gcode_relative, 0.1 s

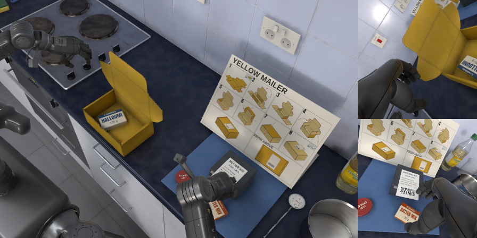R 398 -332 134, 8 17 -98, 93 -37 1, 73, tips 15 3 125, 21 91 125, 4 91 125, -12 92 122, -27 93 108. L 465 324 222, 29 2 -96, -73 65 -21, 47, tips 15 -15 125, 21 -78 125, 4 -78 125, -12 -78 121, -27 -81 109. Base. Camera -38 -539 1108, 48 37 -80, 62 -78 1

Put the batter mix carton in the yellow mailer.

T1 G91 G1 X-0.3 Y-5.9 Z-8.5 A0.1 B0.0 C-0.7 S73.2
T2 G91 G1 X0.0 Y0.0 Z0.0 A0.0 B0.0 C0.0 S47.6
